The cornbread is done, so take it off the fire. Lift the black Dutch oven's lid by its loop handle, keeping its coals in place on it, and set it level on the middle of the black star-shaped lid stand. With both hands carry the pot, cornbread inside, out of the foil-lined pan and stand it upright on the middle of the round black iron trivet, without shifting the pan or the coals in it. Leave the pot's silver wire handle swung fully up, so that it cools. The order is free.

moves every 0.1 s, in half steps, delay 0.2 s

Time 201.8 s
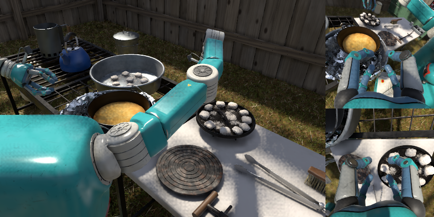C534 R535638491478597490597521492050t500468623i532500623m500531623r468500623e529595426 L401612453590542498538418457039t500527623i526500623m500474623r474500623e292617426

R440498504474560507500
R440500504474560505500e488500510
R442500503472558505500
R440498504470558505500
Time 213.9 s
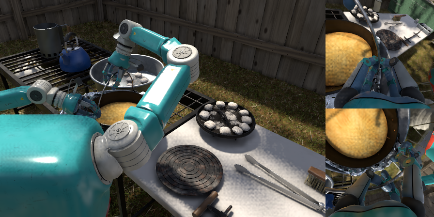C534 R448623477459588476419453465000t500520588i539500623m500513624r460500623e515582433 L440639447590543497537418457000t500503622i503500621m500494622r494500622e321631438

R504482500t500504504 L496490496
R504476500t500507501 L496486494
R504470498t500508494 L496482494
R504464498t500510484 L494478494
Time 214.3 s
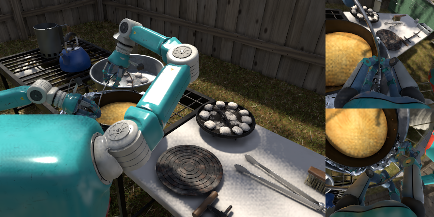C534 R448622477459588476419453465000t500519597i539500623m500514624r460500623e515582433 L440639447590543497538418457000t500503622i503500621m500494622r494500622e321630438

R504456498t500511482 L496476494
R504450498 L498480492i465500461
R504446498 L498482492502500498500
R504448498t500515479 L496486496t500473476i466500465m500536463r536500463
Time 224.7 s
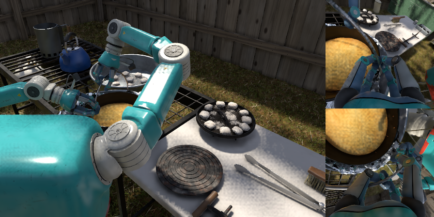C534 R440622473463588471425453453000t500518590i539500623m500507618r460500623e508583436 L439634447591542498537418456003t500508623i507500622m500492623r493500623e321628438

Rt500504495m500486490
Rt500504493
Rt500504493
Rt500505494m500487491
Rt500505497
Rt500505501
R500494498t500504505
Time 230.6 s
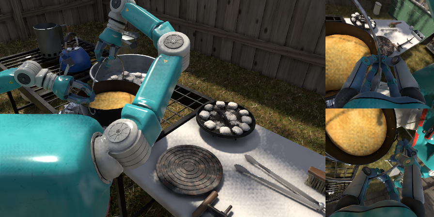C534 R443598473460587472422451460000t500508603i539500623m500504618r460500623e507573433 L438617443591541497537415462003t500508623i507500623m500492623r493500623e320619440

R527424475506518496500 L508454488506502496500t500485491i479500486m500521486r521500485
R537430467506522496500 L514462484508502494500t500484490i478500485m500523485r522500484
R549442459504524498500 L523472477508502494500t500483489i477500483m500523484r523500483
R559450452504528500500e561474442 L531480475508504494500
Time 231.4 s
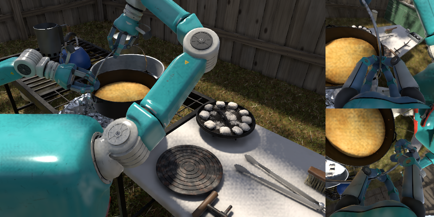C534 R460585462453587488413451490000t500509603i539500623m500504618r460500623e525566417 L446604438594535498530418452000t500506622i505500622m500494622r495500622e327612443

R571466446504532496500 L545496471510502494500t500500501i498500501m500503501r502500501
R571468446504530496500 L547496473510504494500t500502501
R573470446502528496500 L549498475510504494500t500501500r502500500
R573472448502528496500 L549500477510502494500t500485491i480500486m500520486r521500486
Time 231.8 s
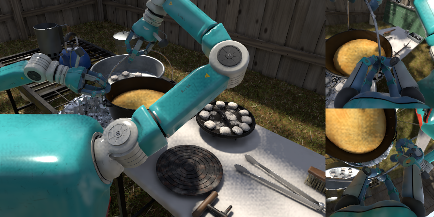C534 R476584452451587501414451511000t500508604i539500623m500504618r460500623e539568401 L456604433595531497525420446001t500507623i506500623m500493624r494500624e336612444

R571472448502528496500 L551500477510502494500t500473480i466500468m500535468r535500468
R573474446502526496500 L553502477510502494500t500467471i460500454m500541453r541500453e552502495
R571476446502524496500 L555504477510502494500i461500456m500540456r540500455
R569480448502524496500 L553504477510502494500t500470473i462500457r539500456
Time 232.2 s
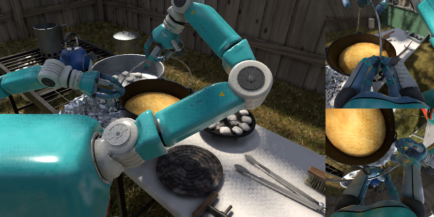C534 R492585443451586512419450530000t500508604i539500623m500504618r460500623e549573383 L468605429596528497520423440000t500506623i504500623m500494623r495500623e347614443

R563486450500524494500 L549510479510502494500t500472476i463500461m500538460r538500459
R557492455500522494500 L543516479508502496500t500472476i464500460m500538459
R551500461500518496500 L538524483508502496500t500471475i463500458m500539457r539500456
R545506467500514496500e503524462 L534530483506502496500t500471474
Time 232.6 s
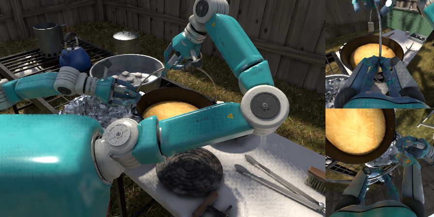C534 R506588434454586521426450544000t500509603i539500623m500504618r460500623e553579367 L480608425597524497516427434000t500505622i504500622m500494623r495500623e359615441

R537514471500512494500 L528536485504500496500
R529518477498508494500 L522542487504500498500
R523520479498506494500 L516544490504500498500
R520520481498504494500 L512544490
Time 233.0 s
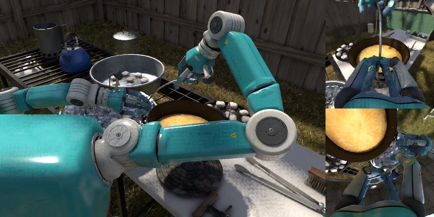C534 R516596428456586527431449552000t500508604i539500623m500504618r460500623e554586354 L488616422598522497514429431000t500504622i504500622m500494623r495500623e366621438

R516518484500504496500 L508542494502500498500
R512514488 L504536494
R508510490498502494500e500508494 L500530496502500500500
R504504492 L498522494
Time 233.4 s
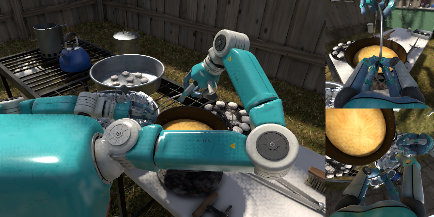C534 R520606426457586529434449555000t500508604i539500623m500504618r460500623e552590346 L492626421598521497513430430000t500505622i504500622m500494623r495500623e369628435

R502500492 L494516496
R500498492 L494512498t500473476i464500461m500538460r538500459
R500496494m500486489 L494506498m500538459r538500458
R502492496 L494502498m500538460r538500459
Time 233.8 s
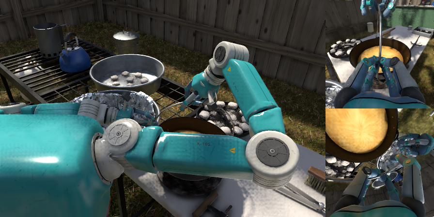C534 R520613426458586529434449555000t500509603i539500623m500504618r460500623e552592343 L493632421598521497513430429000t500504622i503500622m500494623r495500623e369633433

R502494496 L496500496t500477483i469500471m500533470r533500469
R504500496 L498502496t500480486i472500476m500530475r530500474
R504502496t500507494 Lt500478484i470500473m500532472r532500471
R504504494t500505495 L500500496t500482487i475500480m500527479r527500478
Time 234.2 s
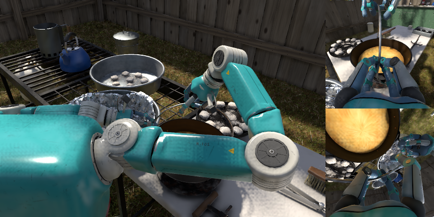C534 R520615426458586529434449555000t500511602i539500623m500505618r460500623e552592342 L492633421598521498513430430000t500505622i504500622m500494623r495500623e369634433

R502504494 Lt500482487r527500479
R504500494m500485488 L500498500t500478484i471500475m500530474r530500474
R504500494 Lt500475481i467500470m500533469r534500469
Lt500473478i465500465m500536464r536500464
Rm500485488 Lt500471474i463500460m500538459r538500458
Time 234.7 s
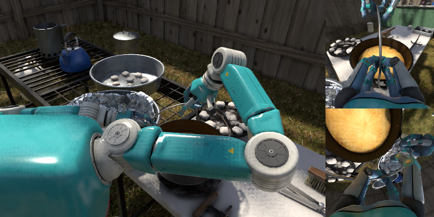C534 R520617426459586529433450555000t500512602i539500623m500505617r460500623e551592341 L492634421598521497513430430000t500506623i505500623m500494623r495500623e369635433

Rt500504496 Lt500471475r538500459
Lt500477481i469500470m500532470r532500469
Lt500483487i476500480m500525479r525500479
Rt500504496 Lt500489492i484500489m500516488r517500488
L500498502t500496497i494500496m500507495r507500495
Lt500498499i498500499m500503498r503500498
Lt500498498i498500498
Rt500504496
hold
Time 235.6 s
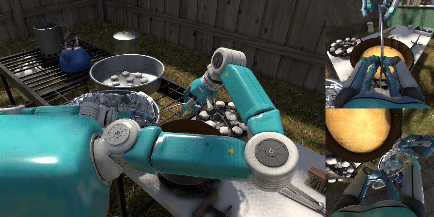C534 R520617426459587529433450555000t500511601i539500623m500504616r460500623e551592341 L492634421598521498513430429003t500508623i506500623m500492623r494500623e369634433

R502500494 L500496498
R496502492t500504496 L498496496
R490504490 L492496496
R484504488e502510498 L488496496
R480502487e500508498 L486498496
R484500488t500503497 L486498494
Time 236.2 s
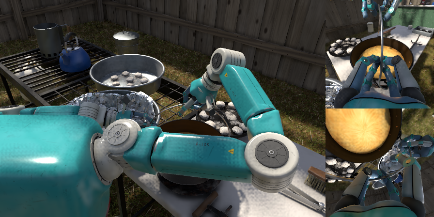C534 R519617425459587529433450555000t500512600i539500623m500504615r460500623e551592341 L491634421598521498513430429003t500508622i507500622m500492623r494500623e368635433

R488494492 L484496496t500488492i484500489m500517488r517500488e486502504
R494484496 L488496498t500477483i470500474m500531472r531500472e488496504
R498476498 L492496498t500469473i463500459m500539457r538500457
R498468498t500504497m500487490 Lm500538459
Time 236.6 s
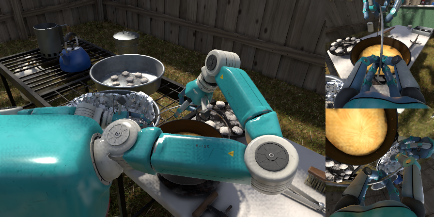C534 R516617423460587528433451556000t500512599i539500623m500503615r460500623e551593341 L489634420598521497513430430003t500509622i506500622m500492623r494500623e366636433

R498462498 L492492502t500472475i464500461r537500459
R500460498 L492488500t500473476m500538460r538500459
R504458498 L494486498
R508460500m500488490 L498488498t500473477i464500462
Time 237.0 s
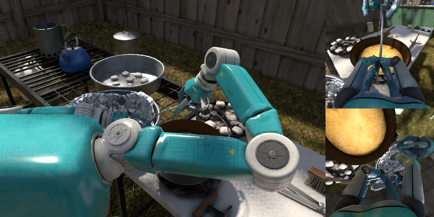C534 R515616423459587527433451556000t500509601i539500623m500502615r460500623e551592341 L488634420598521497513430430000t500504620i503500620m500494621r495500622e365636434

R512464500 L504492498
R512466500t500508494 L506494500r539500458
R512466500 L506496500t500473477i464500461m500539460r540500458
R512466500e504500512 L504496500
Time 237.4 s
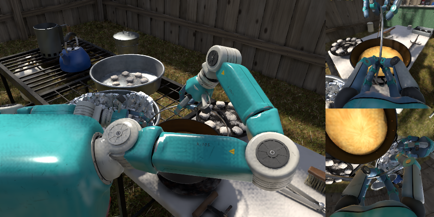C534 R516615424458587527434450556000t500507602i539500623m500501616r460500623e551592341 L489633421598521498513430430000t500504620i503500620m500494621r495500622e366634434

R512466500 L504496498m500539459r540500457
R512466500 L506494500t500473476
R512466498 L506494500
R512466498 L504494500
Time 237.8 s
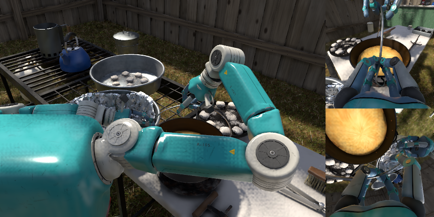C534 R518615424458587528434450556000t500507602i539500623m500501615r460500623e552593342 L491633421598521498513430430000t500503621i503500621m500494622r495500623e368633434

R510468500 L502498498
R506472498 L500500496
R504478496 L496502496
R504484496 L494504498
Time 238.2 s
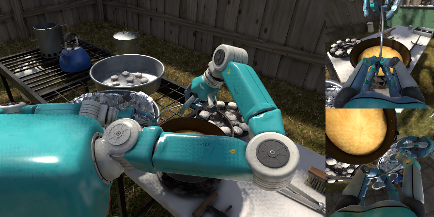C534 R520615425458586528434450556000t500507602i539500623m500501615r460500623e552592342 L493633422598521497513430430000t500504621i503500621m500494622r495500623e369632433

R504492496 L496504498
R504502496
R506506496 Lt500473477i464500462m500538461r539500459
R504506496 Lt500477483i469500472m500533471r534500469
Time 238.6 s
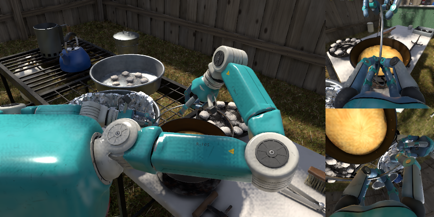C534 R520616425459586529433450555000t500509601i539500623m500502615r460500623e551592341 L493634422598521498513430429000t500504621i503500621m500494622r495500623e369633433

R502506498 Lt500474479i466500467m500536466r536500465
Lt500471475i464500461m500538460r538500459
R500500498 Lt500470473i462500459m500539458r539500457
hold
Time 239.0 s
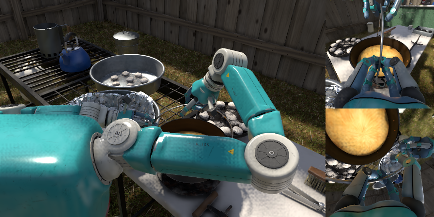C534 R521618425459587528433451555000t500511598i539500623m500502614r460500623e551592341 L493634422598521498513430429000t500506623i504500622m500494622r495500623e369633433

Rt500503497
Rt500494512m500510507 Lt500474477i466500465m500535465r535500464
Rt500480517m500514506 Lt500479484i472500476m500529475r529500475
Rt500483513 Lt500485490i480500485m500522484r522500484
Rt500483510m500512503 Lt500492494i489500492m500513491r513500491
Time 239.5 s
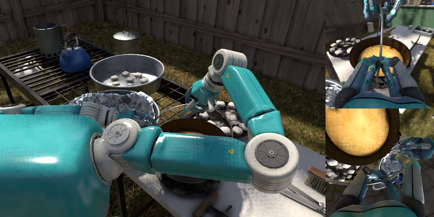C534 R521618425460587528433451556000t500511601i539500623m500506618r460500623e551592341 L493634422598521498513430429000t500506622i504500622m500494622r495500622e369633433

Rt500482507m500513503 Lt500498498i498500499m500503498r503500498
Rt500481506m500513502 Lt500498498
Rt500480505m500513502 Li498500499
Rt500484504m500513501 Lt500497498i497500498
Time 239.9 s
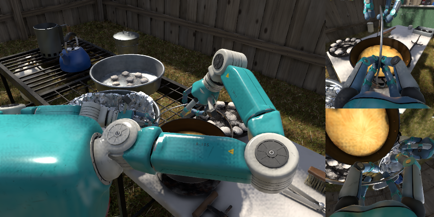C534 R521618425460587528433451556020t500487616i539500623m500521622r460500623e551592341 L493634422598521498513430429003t500508623i506500622m500492623r494500623e369633433

Rt500486505
Rt500491503m500507500
hold
hold
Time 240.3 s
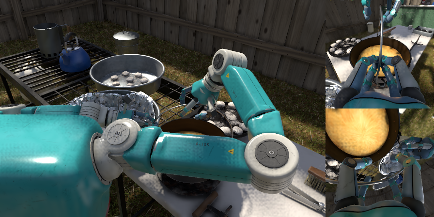C534 R521618425460587528433451556054t500467622i539500623m500534624r460500623e551592341 L493634422598521498513430429003t500509623i506500622m500492623r494500623e369633433

hold
Lt500498499i498500499m500503498r503500498
R502496498 Lt500507500i508500501m500494500r493500500
R502494496 Lt500518501i520500502m500482501r481500501
R504494496 Lt500522500i525500501m500478500r476500501
R504494496
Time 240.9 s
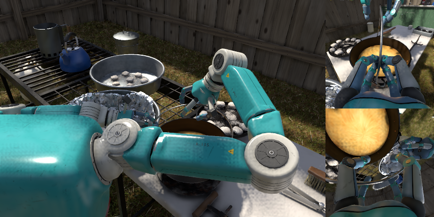C534 R521618425460587528433451556059t500464623i539500623m500537623r460500623e551592341 L493634422598521498513430429009t500512623i509500623m500489623r491500623e369633433

R504494496 Lt500508500i511500500
R504492496e502510502 Lt500502500m500496500r495500500
R504492496e502510500 Li501500500r499500500
R504494496e500502498 Lt500499500
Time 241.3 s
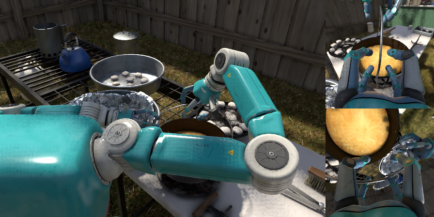C534 R522617424460587528433451556059t500464623i539500623m500537623r460500623e551592340 L493634422598521498513430429048t500531623i530500624m500470623r470500624e369633433

R504492494 L496496500i499500500m500501500
R506486494 L490496500
R510480492 L482494498t500499500r501500499
R512472490 L470492499m500501500
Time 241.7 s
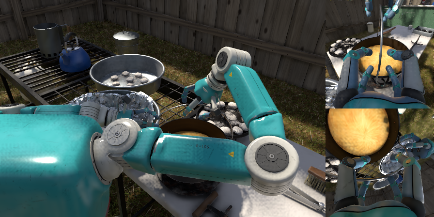C534 R523616423460587528433451555059t500464623i539500623m500537623r460500623e551593340 L492634422598521498513430429047t500530623i530500624m500470623r470500624e369633433

R514464488 L462490499
R516460488 L456486501
R518460486 L452482501
R520454483e502500508 L440476500e446492519
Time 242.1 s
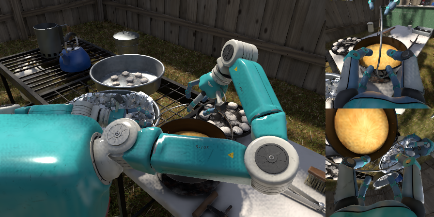C534 R526610421460587528433451555060t500464623i539500623m500537623r460500623e551593340 L485633422598521498513430430045t500529623i530500624m500471623r471500623e364635435

R522450483e504502512 L432468500
R524446483 L428464502
R522448483 L430464500
R516460486 L444472501
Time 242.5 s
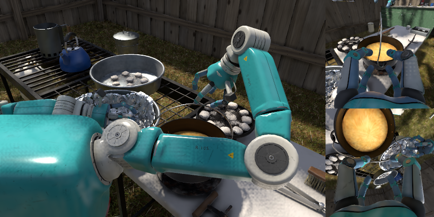C534 R531600418460587528433451555060t500464623i539500623m500537623r460500623e551593342 L472627422598521498513430429045t500529623i530500624m500471623r471500623e352634438

R512474492 L464482501
R508486494 L482490498
L494494498
hold
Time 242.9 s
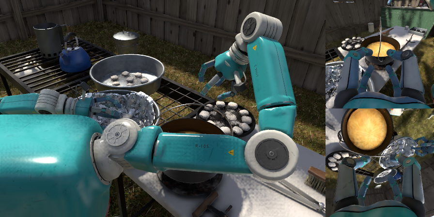C534 R534593416460587528433451555060t500464623i539500623m500537623r460500623e552591344 L461623422598521498513430429045t500529623i530500624m500471623r471500623e341631440

hold
hold
hold
L500498500
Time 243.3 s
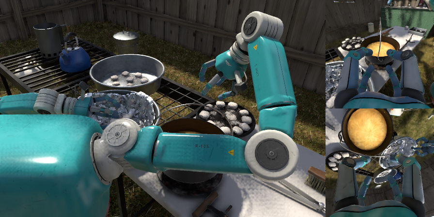C534 R534593416460587528432451555060t500464623i539500623m500537623r460500623e552591344 L461622422598521498513430429045t500529623i530500624m500471623r471500623e340630440

hold
hold
hold
hold
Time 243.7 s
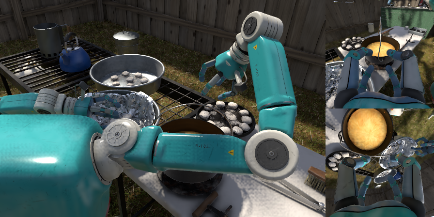C534 R534593416460587528432451555060t500464623i539500623m500537623r460500623e552591344 L461622423598521497513430429045t500529623i530500624m500471623r471500623e340630440

done
